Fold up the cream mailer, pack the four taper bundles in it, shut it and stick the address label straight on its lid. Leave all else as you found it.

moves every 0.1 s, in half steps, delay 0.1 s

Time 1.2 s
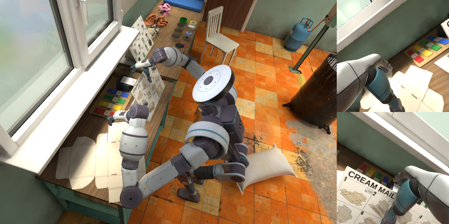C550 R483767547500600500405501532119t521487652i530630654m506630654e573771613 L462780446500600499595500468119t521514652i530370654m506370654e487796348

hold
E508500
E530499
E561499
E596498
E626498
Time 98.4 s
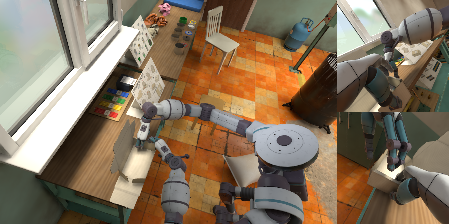C550 R497823444500600500464500407014t522559650i530591655m505594655e607793500 L518803422469587539555550433091t521498653i530385654m506388655e546768267

R501502493502500499500t500488501i500507500m500507500 L482468393502488481500m500497499e544458401
R500504496t500477502i500511500m500509500 L475484388504486476500e552462400
R500502496502500499500t500468502i499514499m500510500 L470490386504484471500e557466402
R500502496t499475502i499512499 L470490386504484471500e561466409
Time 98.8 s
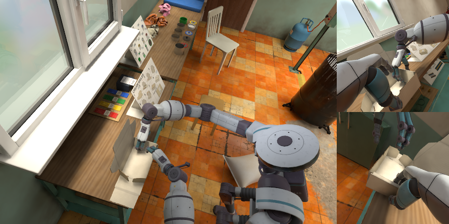C550 R497823443501600501464501407048t522536653i530603655m505604655e606793500 L514799399479589539568542441093t521499653i530385654m506386654e557761247

R501500493i500504500m501505500 L470490386505484473500e564466416
R501502493i500497500 L470492386505484473500e568470419
R501502493502500499500i500494501 L469494384505482473500e570474424
R500500496i500495500 L469496384507484472500e571474431
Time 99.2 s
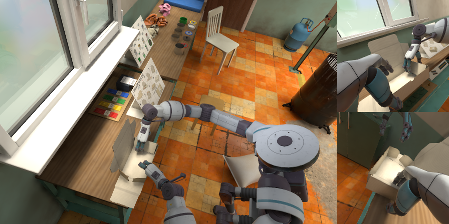C550 R497823441501600502464502407065t521522653i530606654m506609655e606793499 L509797376491591541582531451093t521499653i530385654m506385654e571755230

R500500496i500496500m500499500 L469506384510486471500e575480431
R502500495i500496500m500498500 L469514384517486470500e578488436
R501500493m500497500 L469520384519486471500e577494443
R501502493502500499500m500497500 L471520383521486470500e575496449
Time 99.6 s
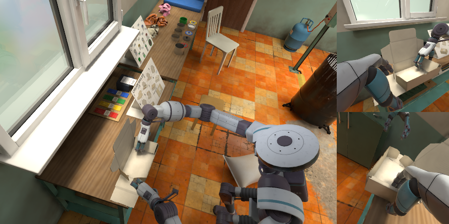C550 R498823440501600502464502407062t521522653i530601655m506607655e606793499 L504799352504586551591518463093t521499653i530385654m506385654e587752217

R500502496m500497500 L471520383521488470500e568492456
R500500496m500497500 L472518391520488473500
R502500495m500497500 L480510430514492482500
R501500493502500499500m500497500
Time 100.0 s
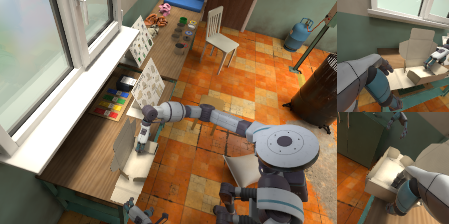C550 R498823439501600503464503407060t521522653i530601655m506604655e605793499 L500802332514577563596506472093t521499653i530385654m506385654e599751210

R502502495i500501500 L500500500
R500502496i501500500m499498500
R502502495i500499500
R501500493i500498500
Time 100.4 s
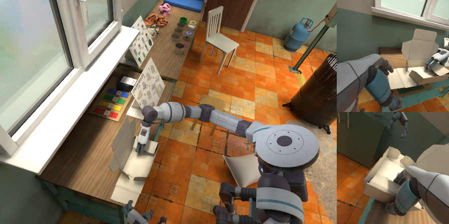C550 R498823438501600504464504407060t521522654i530601655m505602655e605793498 L500802332514576563596505472093t521499653i530385654m506385654e599751210

R501500493t500499500i500497500m500497500
R501500493502500499500i499500500m500495500
R501500493i500501500m500495500
R501500493t501502500i500498500m500499500
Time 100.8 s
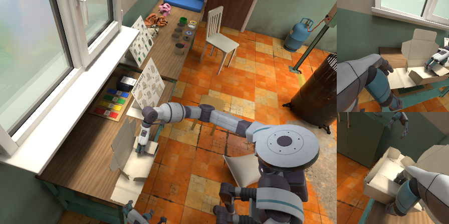C550 R498823437502600505464505407058t521520654i529600655m505597655e605793498 L500802332514576563596505472093t521499653i530385654m506385654e599751210

R499500494t501513498i500490499m500497499
R500500496t502524495i500484498m501494498
R500500496502500499500t502525495i500484498m501493498
R502500495t502518496m500494499
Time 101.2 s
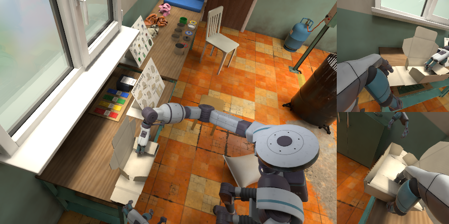C550 R498823436502600505464506407044t521528652i530594654m506592653e604793498 L500802332514576563596505472093t521499653i530385654m506385654e599751210

R501500493t502511498i500491499m500498500
R501498493t501507499i499495500m500501501
R501498493t501504500i499497500m500502501
R502498495500498500500t501503500i500499501m500502501
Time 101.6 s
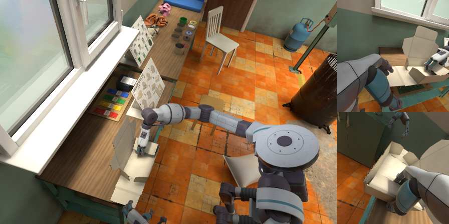C550 R499823434502600506464506407045t521527653i530592654m506592654e604793497 L500802332514576563596505472093t521499653i530385654m506385654e599751210

R502500495t501502500i500500501
R500500496500500500500t501501500i500500501
R500502496t501501500i500499500m500501500
R500504496t501501500
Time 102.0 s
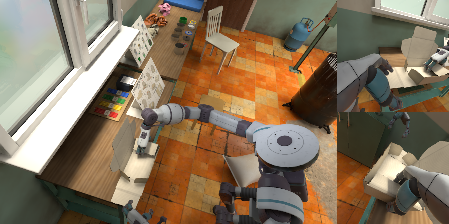C550 R499823433502600506464507407050t521524653i530595655m506593654e603793497 L500802332514576563596505472093t521499653i530385654m506385654e599751210

R501510497500500500500m500501500
R500512500t501502500i500499500m500501500
R500514500t501501500
R500514500
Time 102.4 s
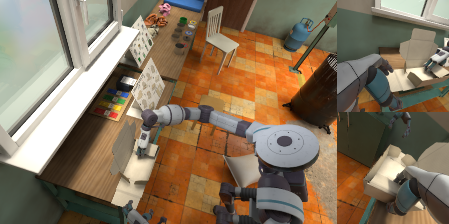C550 R499825433502600506464507407051t521523653i530595655m506594654e603794496 L500802332514576563596505472093t521499653i530385654m506385654e599751210

R501516502
R501520502 L498502501
R501522502
R499524503
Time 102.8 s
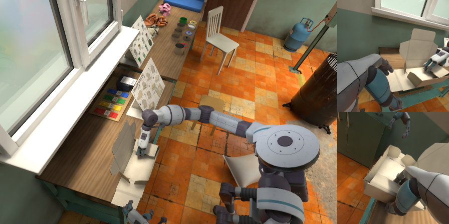C550 R499825433502600505464505407052t521522654i530594654m506594654e604795496 L500802332514576563596506472093t521499653i530385654m506385654e599751210

hold
Rt500502500
R501524502
hold
L499500507498500501500t500498500i500502500m500502500
L507492543491504509500t500494500i500506500m500505500
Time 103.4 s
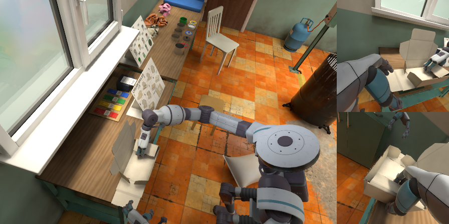C550 R499825433502600504464504407052t521522654i530594654m506594654e604795496 L500802332514576563596506472093t521499653i530385654m506385654e599751210

L517482583483508519500t500491500i500509500m500508500
L524474606477510526500t500489500i500510500m500510500
L525472608476510529500t500490500i500506500m500510500
L525472608478512528500t500496500i500505500m500505500
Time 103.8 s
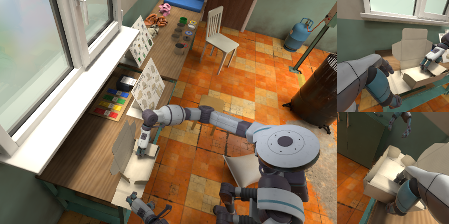C550 R499825433502600504464504407052t521522654i530594654m506594654e604795496 L503798347506585553593515466072t521488653i530396654m506395654e588751216

L525476608480512527500t500497500i500504500m500504500e425498556
L524484606481512529500t500495500i500505500e425496560
L524494606483512530500t500501500i500501500m500501500
L524506606485510529500t500499500i500502500m500501500
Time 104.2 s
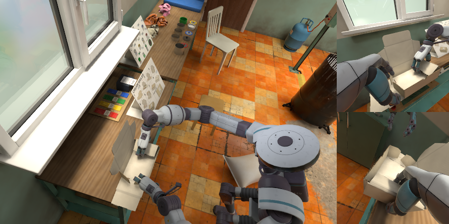C550 R499825433502600504464504407052t521522654i530594654m506594654e604795496 L508793368492592539585527455062t521483653i530401654m506400655e573751228

L522514607487510528500t500501500i500499500
L520518608488512530500e428524585
L521520605490512529500e434524585
L522530596492512526500e444528582
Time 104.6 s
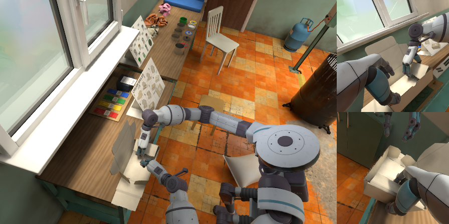C550 R499825432502600504464504407052t521522654i530594654m506594654e604795496 L511795390476592532574538445063t521484653i530401654m506401655e557756245

L518544584494512520500
L511560566499510512500
L507568552503510505500
L506568539504508503500e493546528
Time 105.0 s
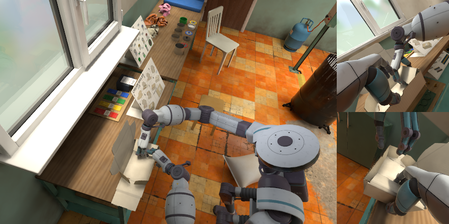C550 R499825433502600504464504407052t521522654i530594654m506594654e604795496 L515805405468589531565545439063t521484653i530400654m506401655e551765257

L505558533504506503500e495538527
L504546527e496530520
L503538521
L500526513
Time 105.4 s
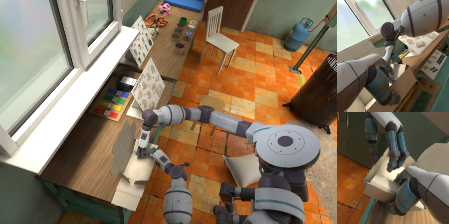C550 R499825433502600504464504407052t521522654i530594654m506594654e604795496 L516815412467588533562547437063t521484653i530400654m506401655e549772262

L500520509
L498512505
hold
hold
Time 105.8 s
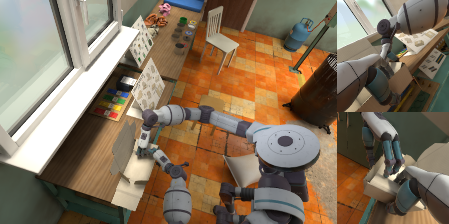C550 R499825433502600504464504407052t521522654i530594654m506594654e604795496 L516818414467588534562547437063t521484653i530400654m506401655e549774263

hold
R499518503502500499500t500501500 L498504501
R499512503498500501500t500501500
R499506503496500502500t500499500i500501500m500501500 L499506503
R500500500495500503500t500499500
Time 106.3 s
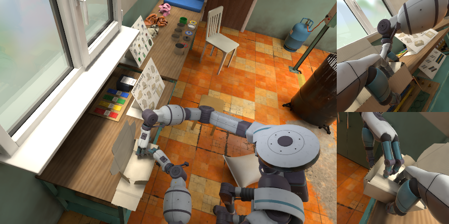C550 R499825433501600502464502407052t521522654i530594654m506594654e605796497 L516819414467588534562547437063t521484653i530400654m506401655e549774263

R498496496t500498500i500502500m500502500
R497494495t500498500i500502500m500502500 L500504500i500501500
R496496491t500495500i500505500m500505500
R494498492t501491499i500509500m500508500e493492499
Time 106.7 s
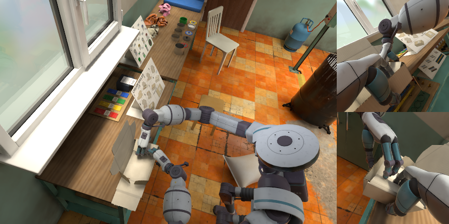C550 R499825432500600500464500407058t521518654i530596654m506597654e605796496 L516819414467588534562547437063t521484653i530400654m506401655e549775263

R494498492t501490499i500509500m500508500
R495496494t501492499i500505500
R497494495t500498500
R496486500t500502500 L499504503
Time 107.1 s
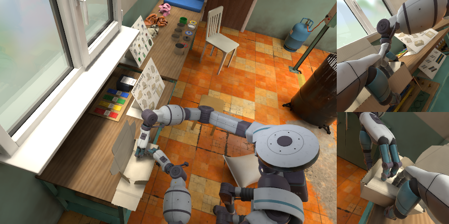C550 R497824430500600500464500407077t522508653i530605654m506605654e604795496 L516819414467588534562547437063t521484653i530400654m506401655e549775263

R496484500
R496484500
Li501501501
hold
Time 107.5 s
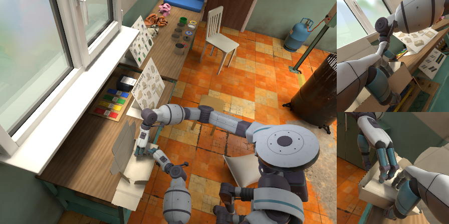C550 R497821430500600500464500407076t522509653i530605654m506605654e603793496 L516819414467588534562547437062t521484653i530401654m506401655e549775264

R500500500t499502500
hold
Rt499502501
hold
R499500498 Li500500499
R501498497t500503500
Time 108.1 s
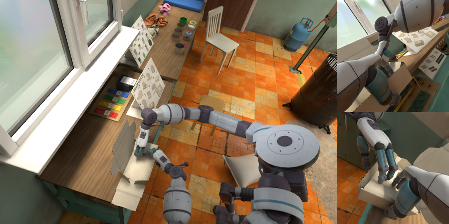C550 R497820430500600500464500407076t521510654i530605654m506605654e603793496 L516819414467588534562547437062t521484653i530401655m506401655e549775264

hold
R500500500 L500502500i500501500
hold
hold
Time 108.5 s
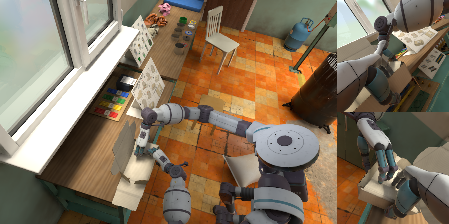C550 R497820430500600500464500407075t521510654i530605654m506605654e603793496 L516820414467588534562547437062t521484653i530401654m506401655e549775264

R501500502t501499500i500496500m500497500 L501504502
R502500504i500492500m500493500 L502506504
R501500506i500490500m500490500 L500508504
R502500508t500499500i500489500m500489500 L500508504
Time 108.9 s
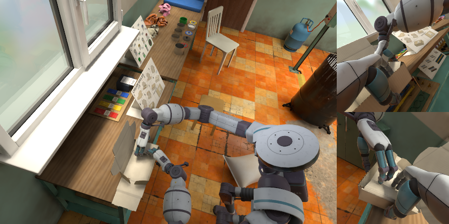C550 R497820431500600500464500407068t522510654i530598654m506599654e603793496 L516820414467588534562547437062t521484653i530401654m506401655e549775264

R502500508i500489500m500489500 L500510504
R502500508i500489500m500501500 L501510506
R501500506t500506500i500499500m500500499
R502500508t501519499i499495498m500496498 L502504504
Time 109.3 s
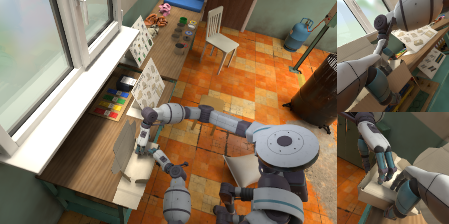C550 R497820432500600500464500407062t521508654i530587655m506594654e603793497 L516821415467588534562547437062t521484653i530401654m506401655e549777265

R502500508t502530497i499488496m500491498 L502504504
R501500506t502530496i499483496m500490498 L503506505
R503500505t502530495i500479495m500486498 L501504506
R503500505i500478495m500486498 L503504505
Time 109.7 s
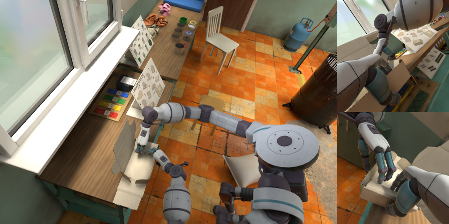C550 R498820433500600500464500407048t521519653i529585654m506589654e604793497 L517822416467588534562547437062t521484653i530402654m506401655e549777266

R501502506t502529494m500486497 L502504504i501500501
R501502506t502530494
L499502503i501500500
R503504505
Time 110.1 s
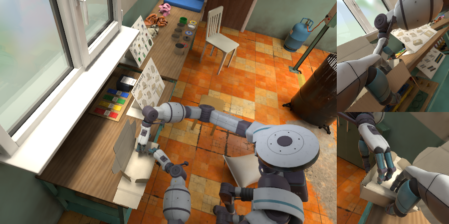C550 R498820435500600499464499407046t522518653i530583654m505587655e605793498 L517823417467588534562547437062t521484653i530402655m506401655e549778266

R501504506 L501502502i500499500
R501504506 L501502502i499499500
hold
R501504502
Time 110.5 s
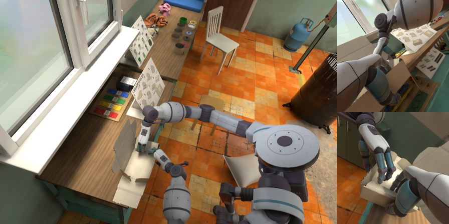C550 R498820435500600499464500407046t522519653i530583654m505587655e605793498 L517823417467588534562547437062t521484653i530401655m506401655e549778267

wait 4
L502500499
hold
hold
hold
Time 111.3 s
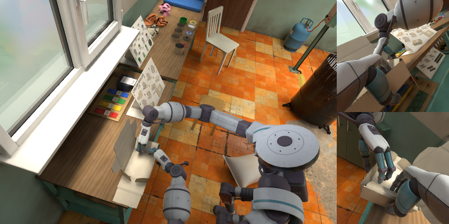C550 R498820435500600499464500407046t522519653i530583654m505587655e605793498 L517823417467588534562547437062t521484653i530401655m506401655e549778266

R500502500 Lt500496500i500504500m500504500
R500500500 L500498500t500495500i500505500m500505500
R500498500t501529494m501487495 L498490496t500495500i500505500m500505500e498486496
R500496500 L497480490t500496500i500506500m500505500
L496474487t500496500m500504500
L498474486t500496500
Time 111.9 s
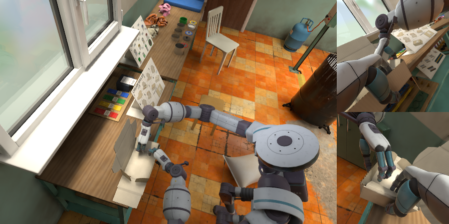C550 R498820436500600500464500407046t522519653i530583654m506587655e605793498 L517820416467588534562547437049t521478653i530408655m506408655e549775265

L499464489t500499500i500502500
L504452494t500494499i500505499m500503499e495466494
L506444499t500498500i501500500m500501500
L508448498i500499500
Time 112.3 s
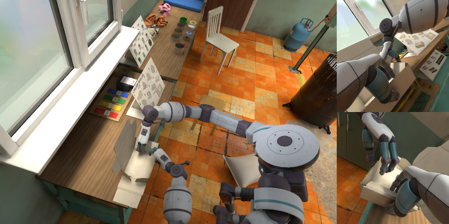C550 R498820435500600500464500407046t522519653i530583654m506587655e605793498 L517812414467588534562547437041t522473653i530413654m506411654e548769263

L504466498m500499500
L502486499t500501500m500499500
hold
hold
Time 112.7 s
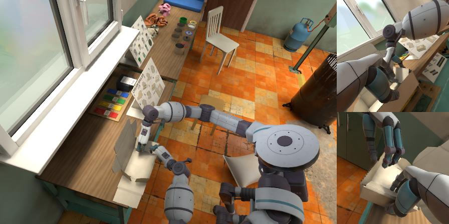C550 R498820435500600500464500407046t522519653i530583654m506587655e605793498 L518806414467588534562547437043t521474653i530411655m506410654e548767263

hold
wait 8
R500502500506500499500 L501498497
R499506498510500497500 L505498496
R498506496513500496500t500529494i500482495m500486495 L506496495
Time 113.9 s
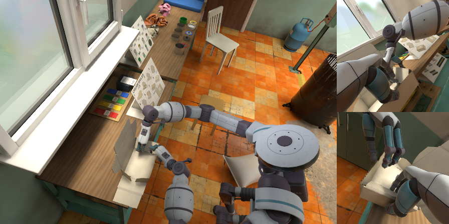C550 R498820436501600502464502407046t522519653i530583654m506587655e604792498 L518806413467588534562547437043t521474653i530411655m506410654e548767262

R499508498514500493500 L504498494
R499510498515500495500 L504496494
R499512498515500495500 L504498494
R499512498517500494500t500532494i500485496m501489496
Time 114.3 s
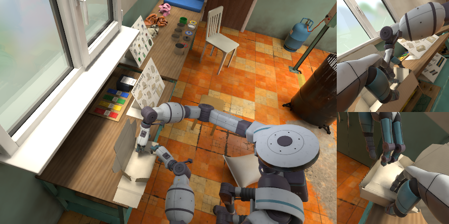C550 R498821435503600509464509407046t521517653i530580653m506585654e602791497 L519805412467588534562547437043t521474653i530411655m506410654e549767261

R500514500519500493500
hold
hold
R500514500513498494500
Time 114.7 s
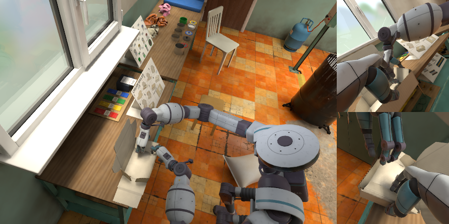C550 R498821435504599512464513408046t522517654i530580653m506584653e601790496 L520805412467588534562547437043t521474653i530411655m506410654e549767261

hold
hold
R503512501513500494500
hold
hold
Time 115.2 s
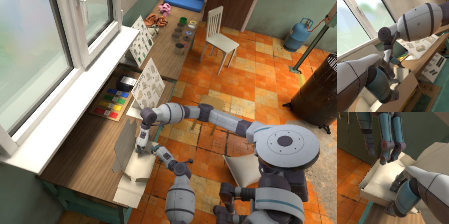C550 R498821435504599512464513408046t522516654i530580653m506584653e601790496 L520805412467588534562547437043t521474653i530411655m506410654e549767261

hold
R500512500
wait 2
R501510502509500496500t499526495i499490498m500492498 L492474479t500503500i500496500m500496500e507472477
R501508502504500498500t498522497i499493499m500494499 L484450457t500507500i500492500m500493500
R504508503500498500500t498519497i499495499 L471446445502498490500t500510500i500490500m500490500
R504506503498498501500t499516498i500496500m500495499 L463466447506494480500t500511500i500489500m500490500
